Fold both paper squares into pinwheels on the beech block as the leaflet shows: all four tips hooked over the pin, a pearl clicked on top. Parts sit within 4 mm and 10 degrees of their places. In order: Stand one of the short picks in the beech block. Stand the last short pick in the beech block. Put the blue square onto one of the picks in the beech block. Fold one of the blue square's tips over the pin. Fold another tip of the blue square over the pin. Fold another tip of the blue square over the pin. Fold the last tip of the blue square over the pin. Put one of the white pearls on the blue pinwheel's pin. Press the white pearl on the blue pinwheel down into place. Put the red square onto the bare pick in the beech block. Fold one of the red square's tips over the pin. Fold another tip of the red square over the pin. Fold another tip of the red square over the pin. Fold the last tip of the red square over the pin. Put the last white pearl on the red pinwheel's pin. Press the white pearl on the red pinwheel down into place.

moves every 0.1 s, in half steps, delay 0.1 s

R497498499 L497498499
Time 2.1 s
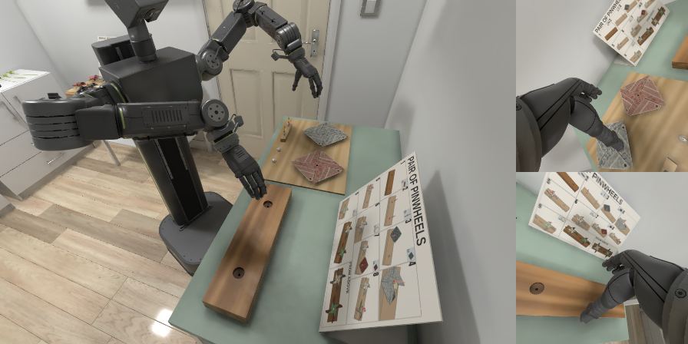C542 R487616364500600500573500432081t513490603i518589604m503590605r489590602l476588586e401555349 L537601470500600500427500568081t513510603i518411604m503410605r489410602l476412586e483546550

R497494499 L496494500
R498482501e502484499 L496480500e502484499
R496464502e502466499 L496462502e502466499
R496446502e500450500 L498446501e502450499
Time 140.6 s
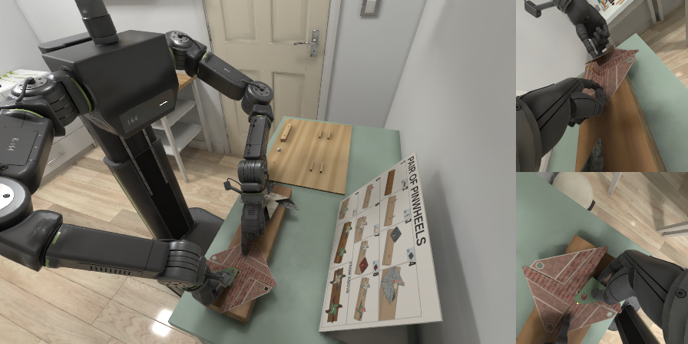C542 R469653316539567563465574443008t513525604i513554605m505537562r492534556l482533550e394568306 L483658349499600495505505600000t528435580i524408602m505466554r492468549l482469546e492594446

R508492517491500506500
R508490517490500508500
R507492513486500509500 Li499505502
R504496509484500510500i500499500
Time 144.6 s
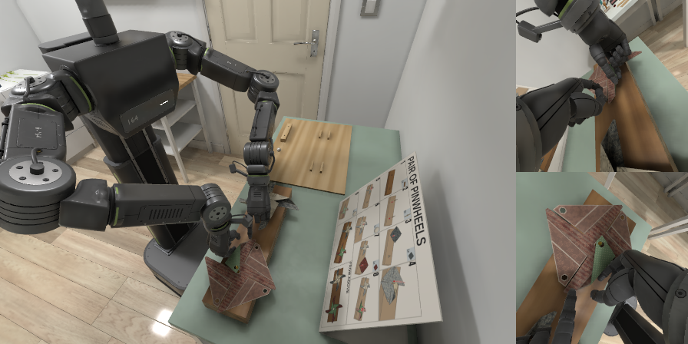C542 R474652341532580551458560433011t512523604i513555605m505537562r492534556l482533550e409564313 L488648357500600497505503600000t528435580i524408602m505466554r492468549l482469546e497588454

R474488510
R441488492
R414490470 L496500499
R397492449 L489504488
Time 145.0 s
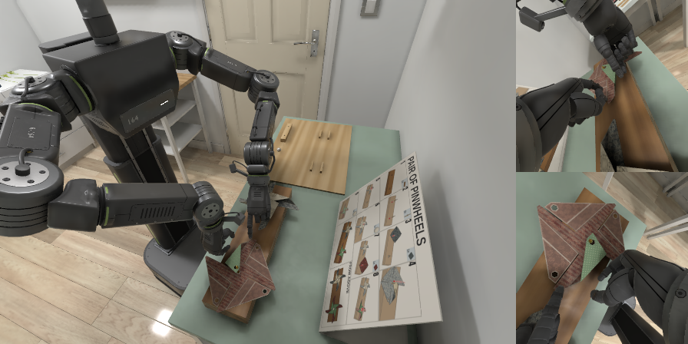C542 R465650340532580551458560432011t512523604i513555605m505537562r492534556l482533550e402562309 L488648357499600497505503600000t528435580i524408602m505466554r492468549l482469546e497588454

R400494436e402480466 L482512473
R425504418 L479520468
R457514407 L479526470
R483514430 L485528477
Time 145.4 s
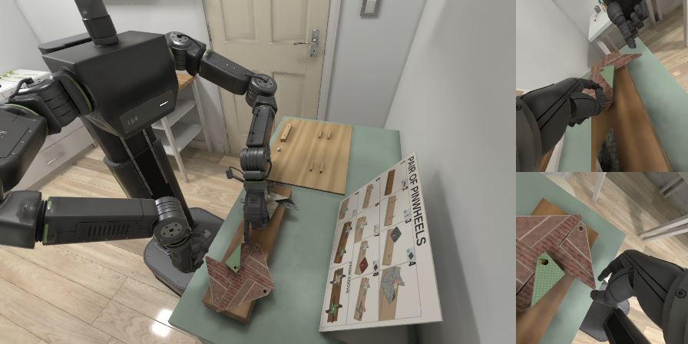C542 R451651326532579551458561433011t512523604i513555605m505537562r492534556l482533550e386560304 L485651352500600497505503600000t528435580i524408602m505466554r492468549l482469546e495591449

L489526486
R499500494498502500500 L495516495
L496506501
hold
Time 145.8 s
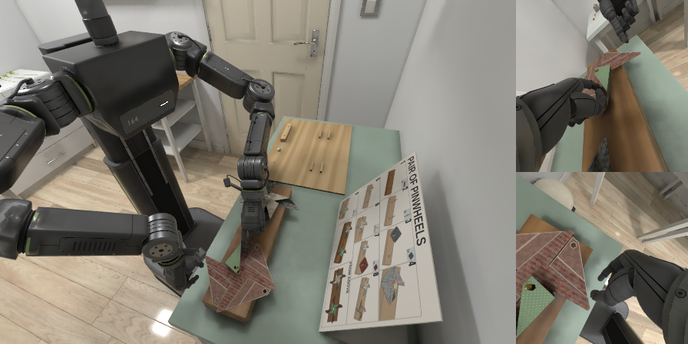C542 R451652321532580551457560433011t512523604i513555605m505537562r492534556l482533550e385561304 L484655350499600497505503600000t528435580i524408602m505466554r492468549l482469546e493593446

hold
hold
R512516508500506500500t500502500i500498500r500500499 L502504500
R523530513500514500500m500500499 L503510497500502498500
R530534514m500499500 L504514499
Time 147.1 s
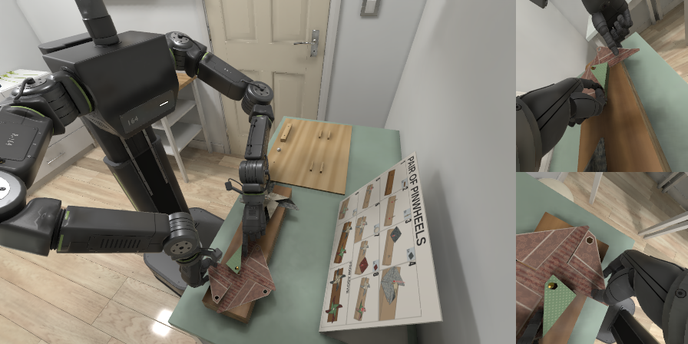C542 R459655324535580549453560435009t513525604i513555606m505537563r492534555l482533550e393564306 L484658349500600496506504600000t528435580i524406601m505466554r492468549l482469546e492594445

R508484507
R508488508 Li500503501
R508492510i500497499
hold
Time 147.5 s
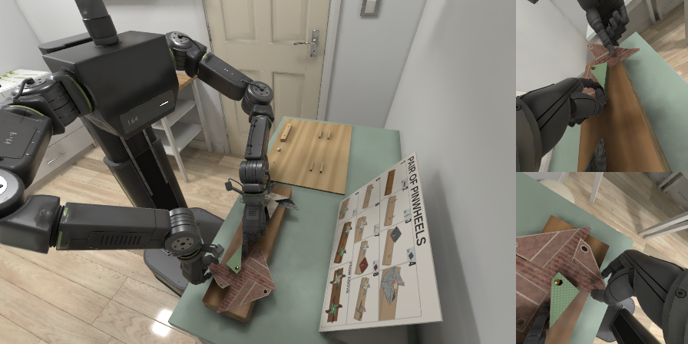C542 R460653324536580549453560436009t513525604i513556606m505537563r492534555l482533550e394562306 L484658349500600496506504600000t528435580i524406601m505466554r492468549l482469546e492594445

R498496502i500496499 Li500503501
R478494482498500502500 Li500504501
R457492464497500503500
R452494449495500503500 Li499504502
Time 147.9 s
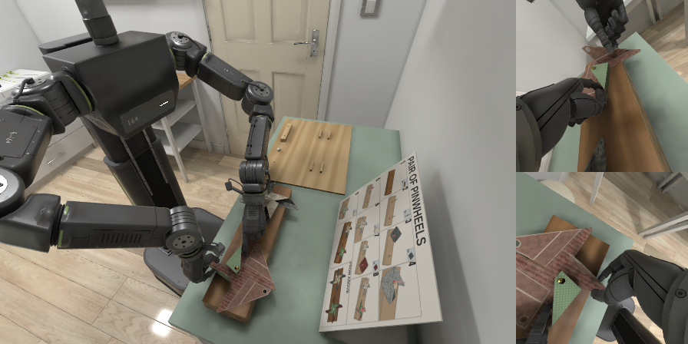C542 R459652323535580548453560435008t513525604i513553605m505537563r492534555l482533550e391562305 L484658349500600496506504600000t528435580i525407601m505466554r492468549l482469546e492594445

R459498443i500501500e470490492
R480504439497500503500e485498497
R501510432e502504502
R525516429
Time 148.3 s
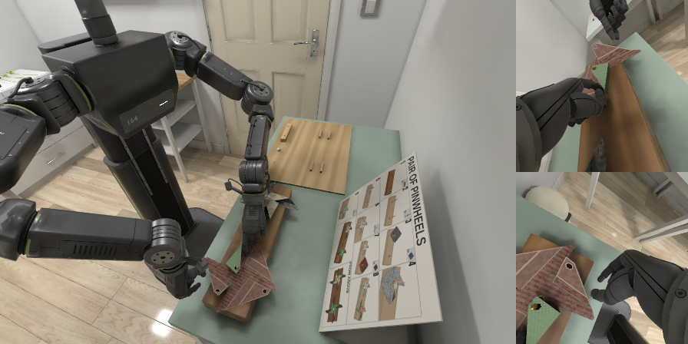C542 R453652314534582547452558434008t513525604i513553605m505537563r492534555l482533550e387560304 L484658349500600496506504600000t528435580i524407602m505466554r492468549l482469546e492594445

R543516433500500500500 Li499504502
R541504473505500495500
R532488514510502492500 Li499505502
R519478533514502489500 Li500503501
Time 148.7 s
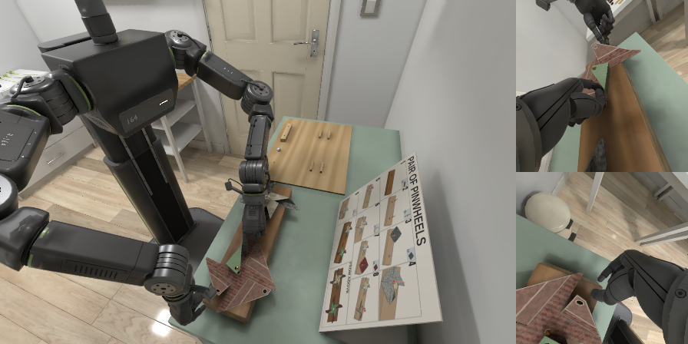C542 R459654303534580549453560435008t513525604i513553605m505537563r492534555l482533550e391564305 L484658349500600496506504600000t528435580i524407602m505466554r492468549l482469546e491594445

R513478532515500486500
R512482526515500486500 Li499503501
R515486523514500489500 Li499504501
R516490525512500491500
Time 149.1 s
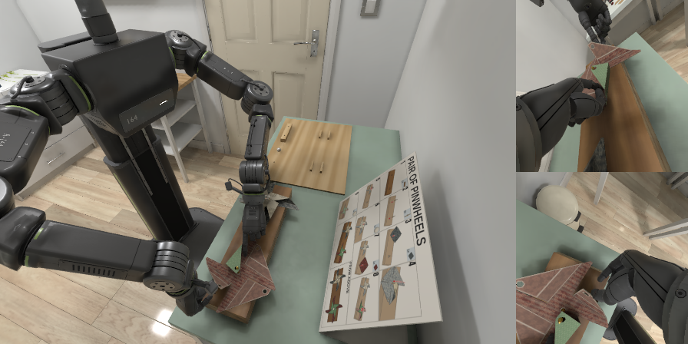C542 R462650309541573555457569441008t513525604i513553605m505537563r492534555l482533550e389564305 L484658349500600496506504600000t528435580i524407602m505466554r492468549l482469546e491594445

R518494527511500494500 Li499505501
R518504527509500494500
R518514527507500494500
R516516525 Li499506502
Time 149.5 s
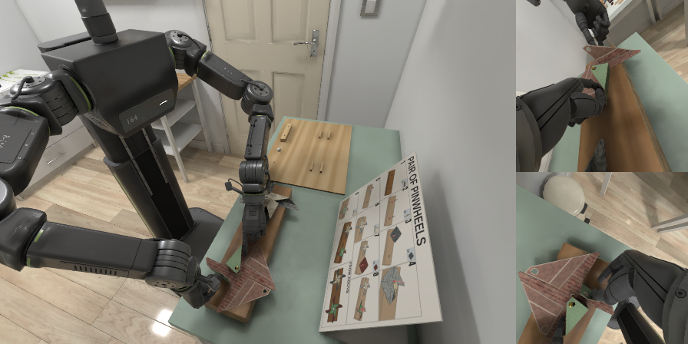C542 R466650313544567560460574446008t512525604i513553605m505537563r492534555l482533550e390566305 L484658349500600496506504600000t528435580i524407601m505466554r492468549l482469546e491594445

R513512524 Li500505502
R510504518498500500500
R510500516497500503500 Li499506502
R509494514493500506500
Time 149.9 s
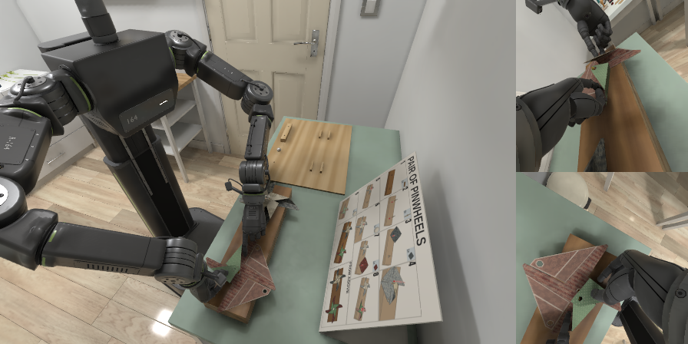C542 R468652317544566560461575446008t512525604i513553605m505537563r492534555l482533550e393567306 L484658349500600496506504600000t528435580i524407601m505466554r492468549l482469546e491594445

R509492514490500508500
R506492511486500511500 Li499506503
R504496509484500512500
R504500507482500512500 Li500506502
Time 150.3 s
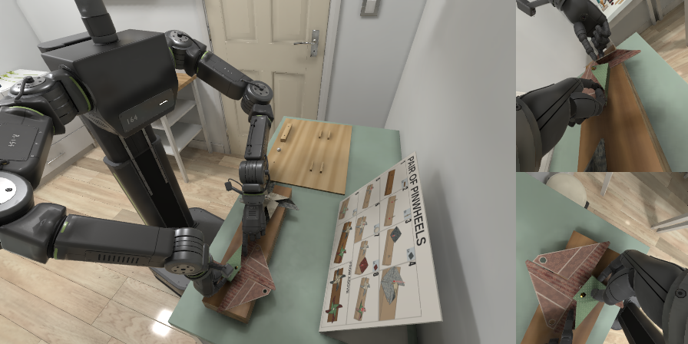C542 R469652318540572556457569442008t512525604i513554605m505537563r492534555l482533550e397565307 L484658349500600496506504600000t528435580i524408602m505466554r492468549l482469546e491594445

R501506506484500512500e537490512 Li500505502
R498510500486500511500
R497510497488500509500
R497506497491500506500 Li500504501
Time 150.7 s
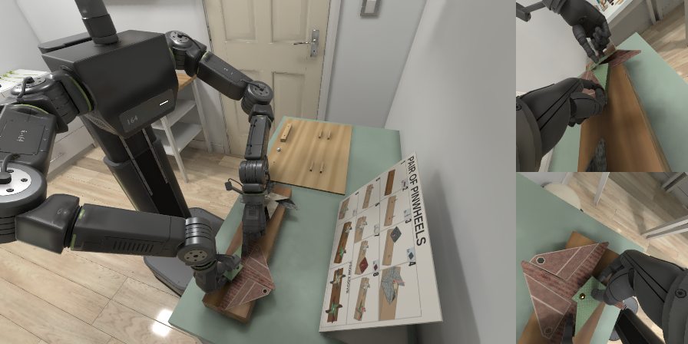C542 R469653319535580549452560436008t512525604i513554605m505537563r492534555l482533550e402563309 L484658349500600495506505600000t528435580i524408602m505466554r492468549l482469546e492594445

hold
R498500500498500500500
Li499505501
L498506502502500500500
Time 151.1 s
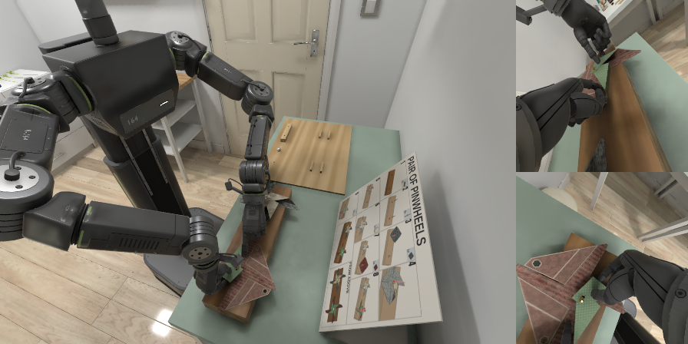C542 R469654318534582546451557434008t512524604i513554605m505537563r492534555l482533550e403563309 L484658349500600496506504600000t528435580i524408602m505466554r492468549l482469546e492594445

hold
Rt501501500 L499504504
Li500506502
hold
Rt501499500i500502500
R496498501503500497500 L499494504
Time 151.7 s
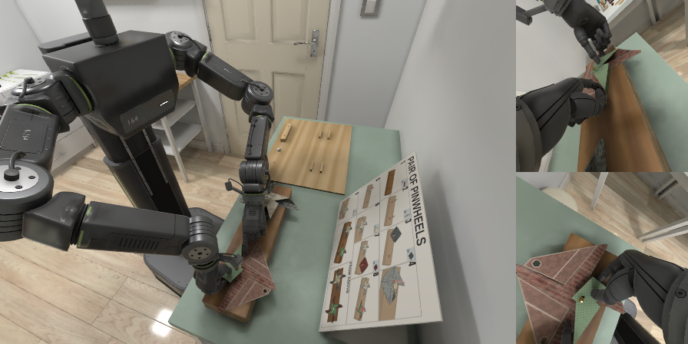C542 R469654318534582546451557434008t513524605i513554605m505537563r492534555l482533550e403563309 L484658349500600495506505600000t528435580i524408602m505466554r492468549l482469546e492594445

R489496498505500495500 L499484504
R475488506505500497500t500499500 L502470510i499505502
R463480516 L507458515i500500501
R461482537 L516454525i500495499e522468524
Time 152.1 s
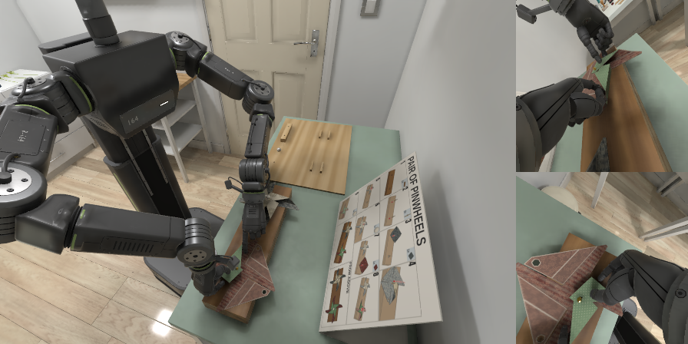C542 R467653318535580548452560435010t513523605i513555605m505537563r492534555l482533550e400563308 L484656349500600496506504600000t528435580i524413604m505466554r492468549l482469546e493593446

R467490556 L522460534
R486496565 L522472534
R499500562500500500500 L519482529i500498499
R514500556 L510492518
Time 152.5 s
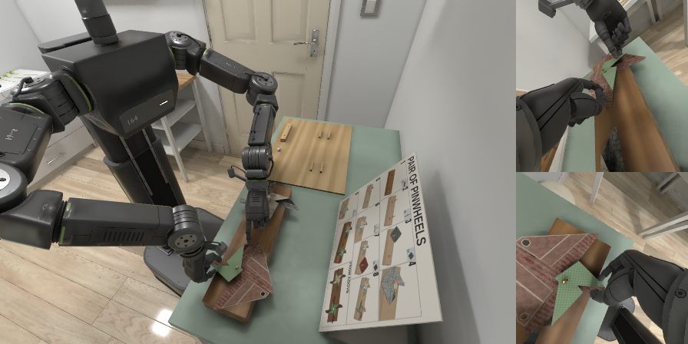C542 R462651327535580548453560436011t513523605i513555605m505537563r492534555l482533550e397560307 L488648355500600496506504600000t528435580i524409603m505466554r492468549l482469546e497588452

R522500553 L504496509
R529500549
R534500544
R536498535
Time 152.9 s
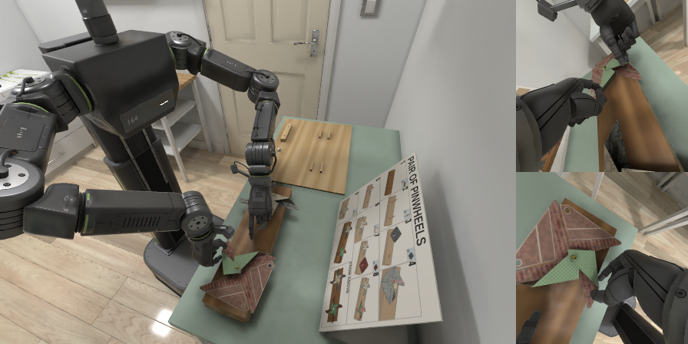C542 R466651336535580548453560435011t513523605i513555605m505537563r492534555l482533550e404561310 L489648356500600496506504600000t528435580i524408602m505466554r492468549l482469546e497588453

R534498525
R528500516
R523500511
R514498507
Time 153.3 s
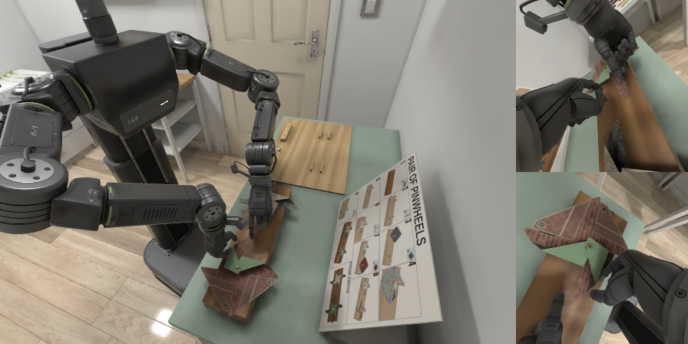C542 R472652340535580549452560436011t513523605i513555605m505537563r492534555l482533550e409562312 L489648356500600496506504600000t528435580i524407602m505466554r492468549l482469546e497588453

hold
R490494508
R472490512
R441488492500496500500e460480478
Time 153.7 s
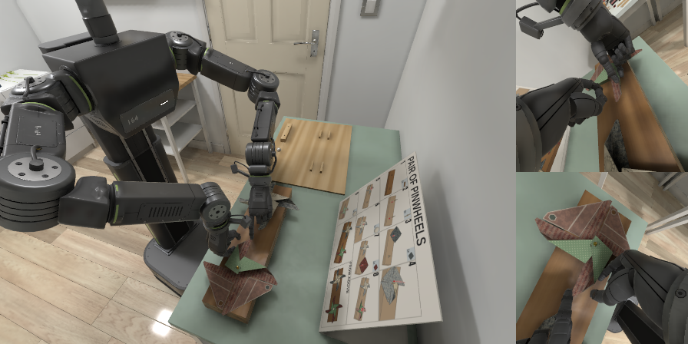C542 R473651342535580549453560436011t513523605i513555605m505537563r492534555l482533550e409562312 L489648356500600496506504600000t528435580i524407602m505466554r492468549l482469546e497588453

R415490467500492500500 L496500499
R399492449500490500500e401492460 L483504489
R398496436500490500500e388508463 L471510478
R423506419500492500500 L467520472
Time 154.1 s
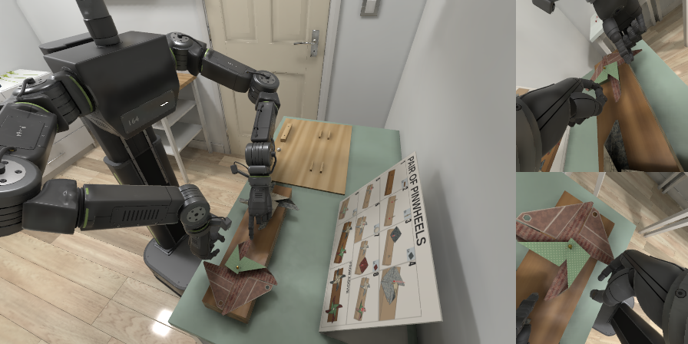C542 R458649336533580550456560433011t513523605i513555605m505537563r492534555l482533550e392560305 L488648355500600496506504600000t528435580i524407602m505466554r492468549l482469546e496589451

R455516407 L474526473
R481514431 L483530479
R495506466 L489526486
R498500492 L495518495
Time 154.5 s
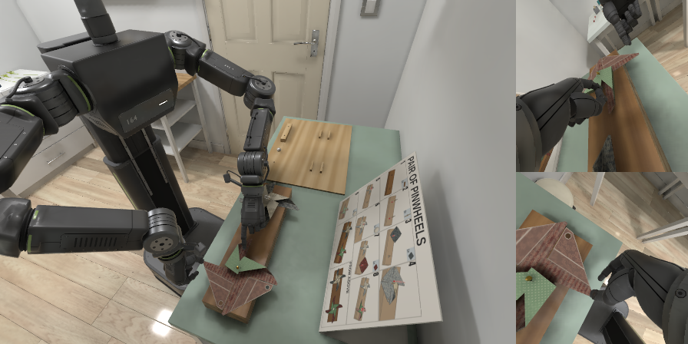C542 R450651322532580551458560432011t513523605i513555605m505537563r492534555l482533550e384561303 L484653350500600497506503600000t528435580i524407602m505466554r492468549l482469546e494591447

hold
hold
hold
L498498500
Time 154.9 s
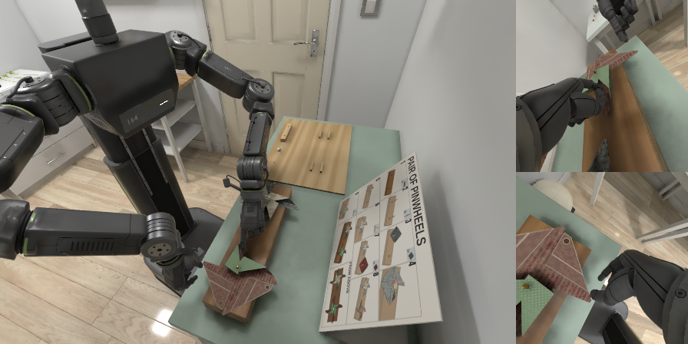C542 R450652321532580551458560432011t513523605i513555605m505537563r492534555l482533550e383561303 L483655349500600497506503600000t528435580i524407602m505466554r492468549l482469546e493592446

hold
L498498502
hold
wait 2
R514516499500492500500t500502500i500498500 L497506505
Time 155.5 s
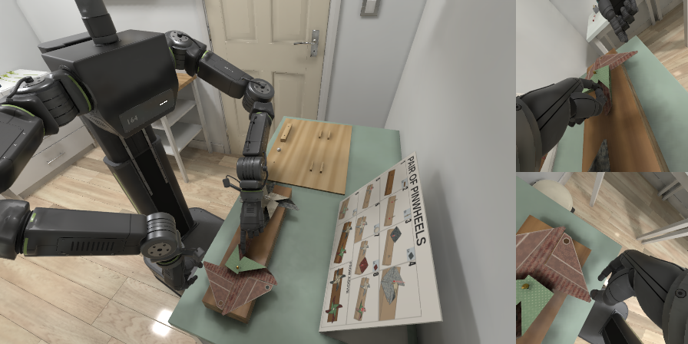C542 R450652321532580551458560432011t513523605i513555605m505537563r492534555l482533550e384561303 L483655349500600496506504600000t528435580i524407602m505466554r492468549l482469546e493592446

R526532498500486500500i500499500m500500499 L495512505500498502500
R531536501500486500500 L495516505
R530526506t500502500i500499500 L498514502
R527512510500498500500t499500500 L498512502
